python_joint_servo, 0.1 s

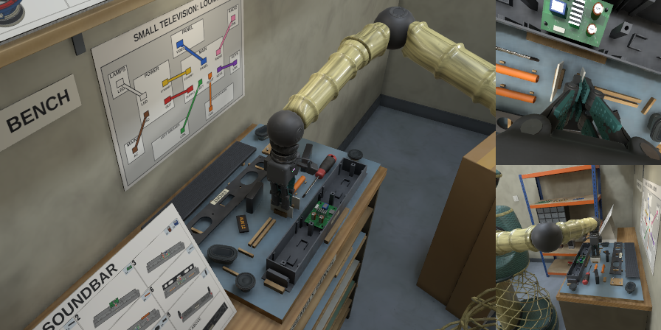R joints 107 43 68 109 99 77 -97, 710 -157 70, 0 0 -100, 36 93 0, 2. Torso joints 571. Base. Camera 631 727 897, 15 -77 -62, -98 -18 -1
arm.servo_j([1.875, 0.754, 1.188, 1.895, 1.734, 1.343, -1.691])
arm.gripper.move(0.002)
torso.move(0.571)
base.move(0.000, 0.000, 0.000)

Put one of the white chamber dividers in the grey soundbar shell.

arm.servo_j([1.881, 0.755, 1.190, 1.895, 1.740, 1.348, -1.692])
arm.gripper.move(0.000)
